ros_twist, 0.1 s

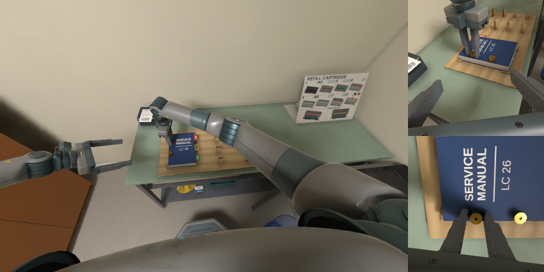R 627 118 55, 0 0 -100, -98 19 0, 31. L 513 311 165, 40 -75 -53, -88 -47 0, 128. Base. Head -8 53. Camera 129 -6 736, 59 -9 -80, -14 -99 0

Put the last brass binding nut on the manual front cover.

right_twist: {linear: {x: 0.000, y: 0.000, z: 0.000}, angular: {x: 0.00, y: 0.00, z: 0.00}}
right_gripper: {position: 0.036}
left_twist: {linear: {x: -0.002, y: -0.004, z: 0.001}, angular: {x: 0.00, y: 0.00, z: 0.00}}
left_gripper: {position: 0.128}
cmd_vel: {linear: {x: 0.000, y: 0.000}, angular: {z: 0.00}}
head: {pan: 0.00, tilt: 0.00}
